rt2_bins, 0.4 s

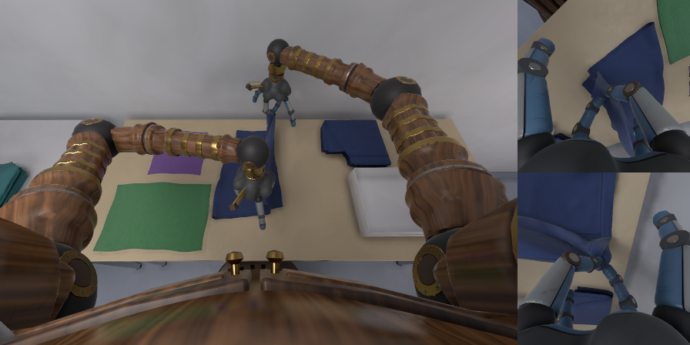R 808 -93 972, -1 0 -100, 74 -68 -1, 0, tips 0 -11 174, 115 0 177, 1 9 172, -116 0 177. L 383 2 991, -1 0 -100, -19 98 0, 0, tips 0 8 176, 115 0 177, -1 -10 175, -116 0 177. Base. Camera 103 -2 1704, 46 -1 -89, -3 -100 0

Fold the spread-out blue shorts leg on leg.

0 128 146 111 128 128 128 255 128 128 128 128 128 128 128 128 128 128 128 128 128 155 107 128 127 135 255 128 128 128 128 128 128 128 128 128 128 128 128 128 128 128
